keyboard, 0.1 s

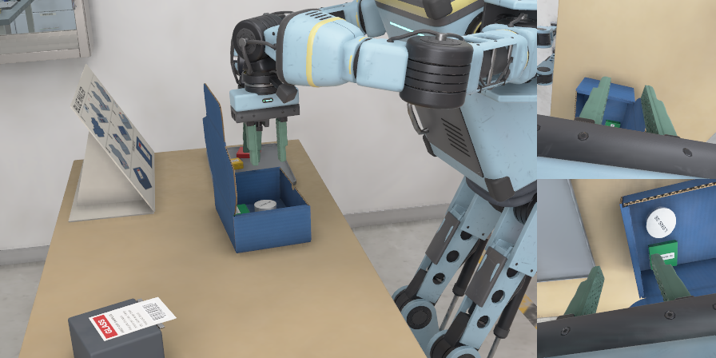R -67 565 1624, -9 100 -2, 26 0 -96, 59. L -23 449 1266, 1 100 0, -97 1 -25, 39. Base. Camera 1487, -2 36 93, 100 5 0

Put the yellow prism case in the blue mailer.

R> a6 f2 w21 q1
